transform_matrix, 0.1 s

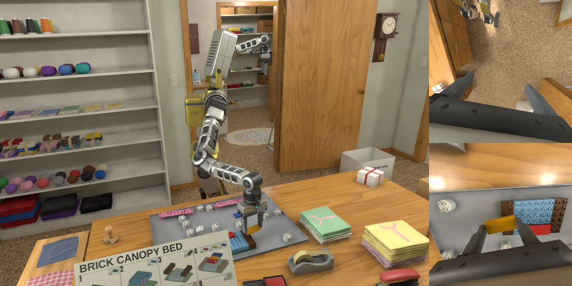R 174 -667 79, 1 0 -100, -89 -46 0, 63. L 386 337 568, 0 0 -100, 0 100 0, 110. Base. Camera 48 -1600 795, -1 94 -35, 100 -1 -4
right matrix: 0.457 -0.889 0.005 0.174 -0.889 -0.457 -0.004 -0.667 0.006 -0.003 -1.000 0.079; gripper: 0.063
left matrix: -1.000 -0.001 0.000 0.386 -0.001 1.000 0.000 0.337 0.000 0.000 -1.000 0.568; gripper: 0.110
base: 0.000 0.000 0.000

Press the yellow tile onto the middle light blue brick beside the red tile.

right matrix: 0.372 -0.928 0.001 0.122 -0.928 -0.372 -0.002 -0.680 0.002 -0.001 -1.000 0.084; gripper: 0.054
left matrix: -1.000 -0.001 0.001 0.385 -0.001 1.000 0.000 0.337 -0.001 0.000 -1.000 0.568
